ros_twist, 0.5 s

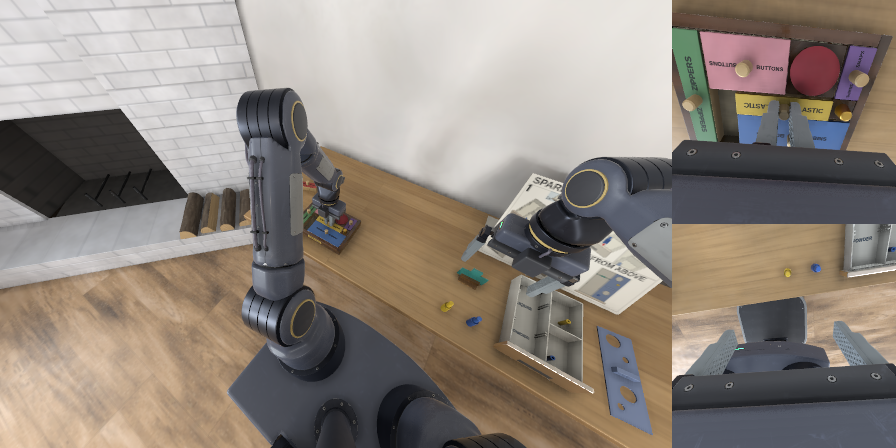R 356 -104 334, 0 0 -100, 0 -100 0, 110. L 417 360 49, 0 1 -100, 7 -100 -1, 11. Camera 31 44 737, 46 34 -82, 59 -80 0

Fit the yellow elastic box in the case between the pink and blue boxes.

right_twist: {linear: {x: 0.000, y: 0.000, z: 0.000}, angular: {x: 0.00, y: 0.00, z: 0.00}}
right_gripper: {position: 0.110}
left_twist: {linear: {x: 0.000, y: 0.000, z: -0.001}, angular: {x: -0.01, y: 0.00, z: 0.00}}
left_gripper: {position: 0.029}
